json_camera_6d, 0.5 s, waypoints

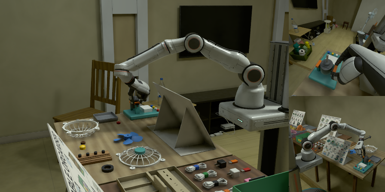R -43 33 1886, -13 79 60, 92 -13 38, 18, tips 22 38 177, 21 90 178, 9 63 90, -15 61 80, -31 59 73. Base. Camera 631, -1 -97 -26
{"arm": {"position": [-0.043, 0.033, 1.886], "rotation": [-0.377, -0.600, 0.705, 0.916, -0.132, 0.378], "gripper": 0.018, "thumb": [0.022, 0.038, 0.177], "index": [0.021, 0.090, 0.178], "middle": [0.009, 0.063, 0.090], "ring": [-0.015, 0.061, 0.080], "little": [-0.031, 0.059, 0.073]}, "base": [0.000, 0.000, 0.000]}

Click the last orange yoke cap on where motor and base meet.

{"arm": {"position": [-0.043, 0.039, 1.888], "rotation": [-0.377, -0.600, 0.705, 0.916, -0.132, 0.378], "gripper": 0.003, "thumb": [0.023, 0.044, 0.175], "index": [0.022, 0.083, 0.176], "middle": [0.009, 0.064, 0.091], "ring": [-0.015, 0.061, 0.082], "little": [-0.031, 0.058, 0.074]}, "base": [0.000, 0.000, 0.000]}
